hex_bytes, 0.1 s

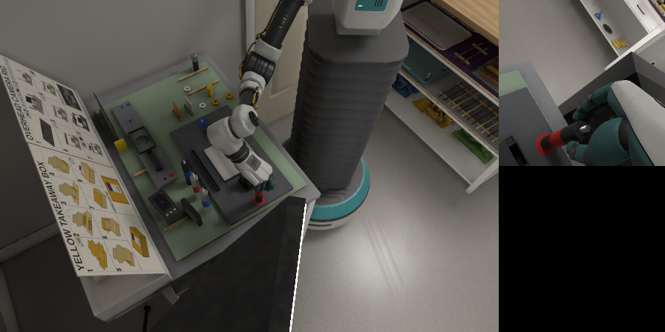R 21 999 559, -1 100 0, 88 1 -48, 25, tips 15 27 124, 24 67 126, 7 67 125, -10 40 65, -22 39 58. Base. Camera 1948, -1 85 53, 100 1 0

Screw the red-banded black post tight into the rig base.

7F67FF8007F6801772C937F67E080080182F801809825801800800800800800800800800800
